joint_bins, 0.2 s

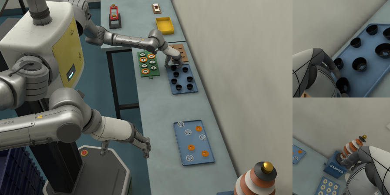R joints 78 123 -72 131 -82 47 -159, 419 -376 1241, 5 1 -100, 98 18 5, 104, tips 9 -10 133, 25 112 135, 7 113 135, -11 113 131. L joints -10 41 -1 103 36 -50 7, 495 523 817, 5 0 -100, -100 1 -5, 22, tips 15 -23 122, 17 -75 124, 7 -47 80, -11 -43 71. Torso joints 834. Base. Camera 577 -823 1920, -14 69 -71, 99 16 -3

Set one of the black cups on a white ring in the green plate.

128 128 128 128 128 128 128 255 128 128 128 128 128 128 128 128 128 128 128 128 128 128 128 128 128 128 128 13 128 126 128 129 130 127 128 128 125 128 128 126 128 128 128 128
